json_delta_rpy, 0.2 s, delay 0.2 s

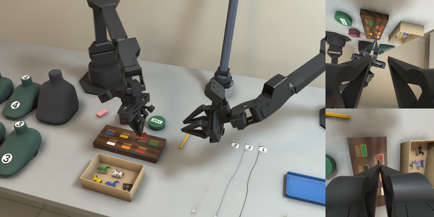R 403 -192 863, 20 13 -97, 98 -4 19, 0. L 414 -42 942, 5 -91 -42, 100 8 -5, 30. Camera 1137 121 1583, -75 -24 -62, -30 95 -1

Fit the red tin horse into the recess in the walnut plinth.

{"right": {"position": {"x": 0.3, "y": -0.2, "z": -3.5}, "rotation": {"roll": -0.1, "pitch": -0.1, "yaw": 0.1}, "grip": 0.00}, "left": {"grip": 0.45}}
